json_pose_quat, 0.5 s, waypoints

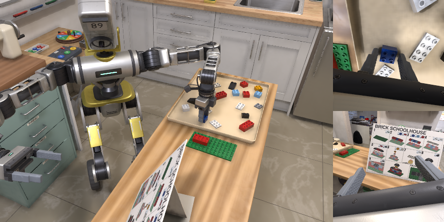R 640 -246 213, 40 91 -7, 87 -36 33, 110. L 356 377 26, 0 0 -100, -63 77 0, 44. Base. Camera 1235 -91 818, -75 25 -61, 31 95 1
{"right": {"position": [0.640, -0.246, 0.213], "rotation": [0.272, -0.537, -0.498, -0.624], "gripper": 0.110}, "left": {"position": [0.356, 0.377, 0.026], "rotation": [0.002, -0.337, 0.942, 0.000], "gripper": 0.044}, "base": [0.000, 0.000, 0.000]}

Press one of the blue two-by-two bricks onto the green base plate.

{"left": {"position": [0.356, 0.377, 0.023], "rotation": [0.002, -0.337, 0.941, -0.001], "gripper": 0.004}}
